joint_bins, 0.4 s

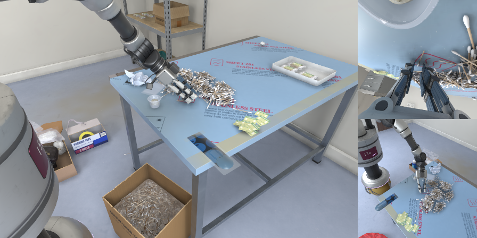R joints -25 82 62 105 -38 -56, 697 139 681, 55 -40 -73, 59 81 0, 22. Torso joints 12. Camera 223 -502 1157, 44 67 -60, 83 -56 -2

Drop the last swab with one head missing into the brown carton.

128 128 128 128 128 128 0 128
